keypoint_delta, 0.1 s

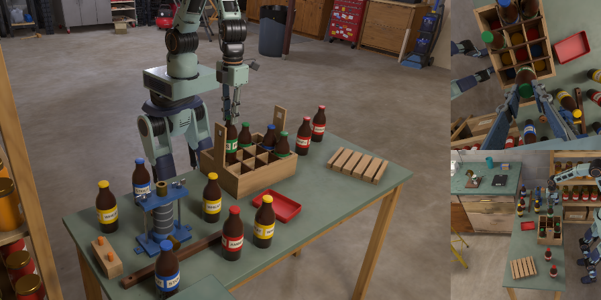R 41 516 1149, 2 100 0, 62 -1 -79, 28. Base. Camera 779, 2 49 87, 100 -5 0

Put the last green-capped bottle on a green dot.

R499522500517500479483501522 B500500500
